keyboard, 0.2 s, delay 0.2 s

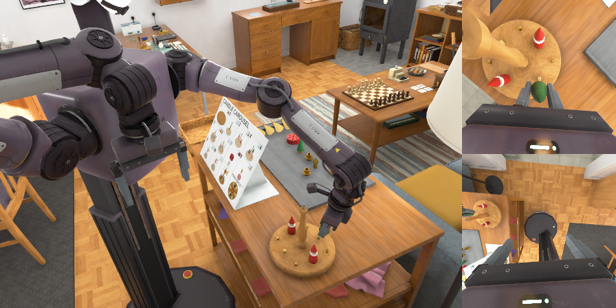R -184 409 496, 0 100 0, -85 0 -53, 110. L 220 796 698, -23 97 13, 48 0 88, 31. Base. Camera 1651, -5 57 82, 100 9 0

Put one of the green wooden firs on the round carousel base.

L> a3 f3 w3 x10
